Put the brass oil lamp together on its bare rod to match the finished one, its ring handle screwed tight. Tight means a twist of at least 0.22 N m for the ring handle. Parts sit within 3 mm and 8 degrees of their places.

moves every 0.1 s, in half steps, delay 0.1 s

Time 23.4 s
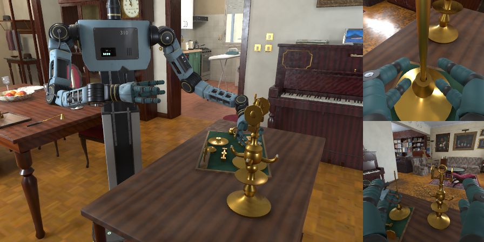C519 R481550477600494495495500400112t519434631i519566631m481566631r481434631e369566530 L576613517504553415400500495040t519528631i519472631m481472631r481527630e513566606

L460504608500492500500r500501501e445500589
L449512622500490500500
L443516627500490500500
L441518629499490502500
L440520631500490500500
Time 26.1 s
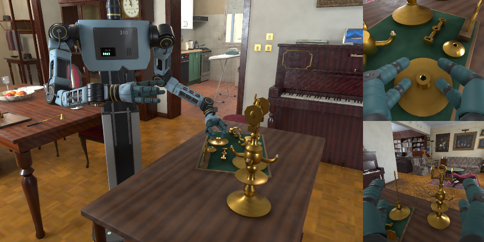C519 R481550477600494495495500400112t519434631i519566631m481566631r481434631e370566530 L550631576522553418404500473040t519528631i519472631m481472631r481529631e473563634

hold
hold
hold
Lm500506501r500492500
Lm500514497r500486497
Lr500486497
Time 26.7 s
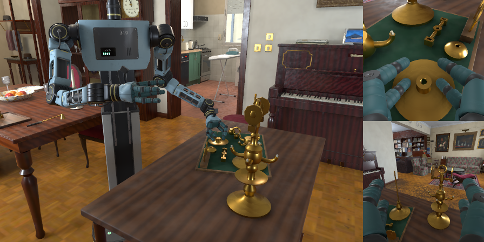C519 R481550477600494495495500400112t519434631i519566631m481566631r481434631e370566530 L550632575523553418404500473040t519528631i519472631m481472631r481528631e473564633

Lm500513496r500487496
Lm500513495r500487495
Lm500513495r500487495
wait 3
L496468502
L497436500
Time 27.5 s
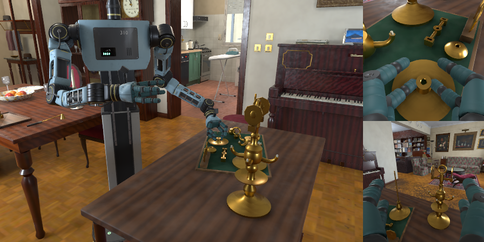C519 R481550477600494495495500400112t519434631i519566631m481566631r481434631e370566530 L550632575523553418404500473040t519528631i519472631m481483629r481517629e473564633

L504400491
L511374479e493462548
L519362462498498499500e508464546
L525358451e523466543
L529360442
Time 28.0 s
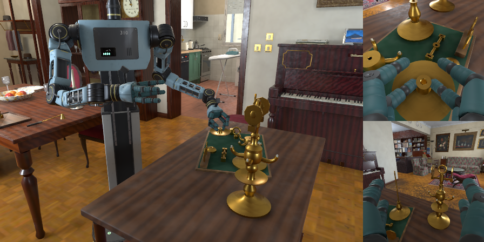C519 R481550477600494495495500400112t519434631i519566631m481566631r481434631e370566530 L552615572523554419404500472040t519528631i519472631m481484629r481517629e472558640

L532362439
L533362434
L534364433
L534366430498498499500
L534368426
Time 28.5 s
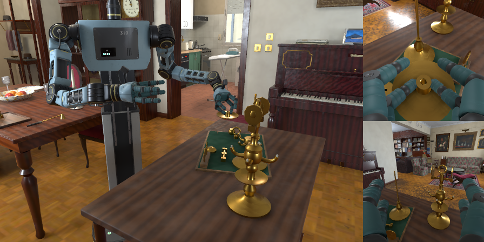C519 R481550477600494495495500400112t519434631i519566631m481566631r481434631e370566530 L559589560524554419404500472040t519528631i519472631m481484629r481517629e481554646

L534370423
L535372418
L534376413498498499500
L533382407
L535392398
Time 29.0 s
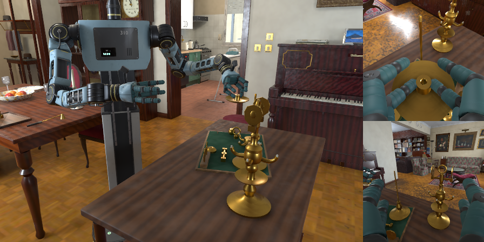C519 R481550477600494495495500400112t519434631i519566631m481566631r481434631e370566530 L566565545524554419404500471040t519528631i519472631m481484629r481517629e501552643

L536404391498498499500
L538428388498496499500e615458429
L537456392e601454431
L531482413
L523500437
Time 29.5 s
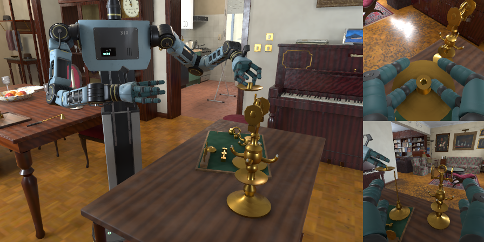C519 R481550477600494495495500400112t519434631i519566631m481566631r481434631e369566530 L574548523525554419405500470040t519528631i519472631m481484629r481517629e524545630

L514506465
L504504485
hold
hold
hold
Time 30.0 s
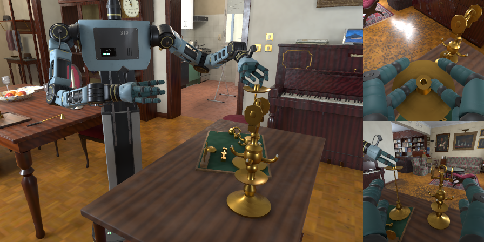C519 R481550477600494495495500400112t519434631i519566631m481566631r481434631e369566530 L577549515526553419405500469040t519528631i519472631m481484629r481517629e530542625

hold
hold
hold
L495496504
hold
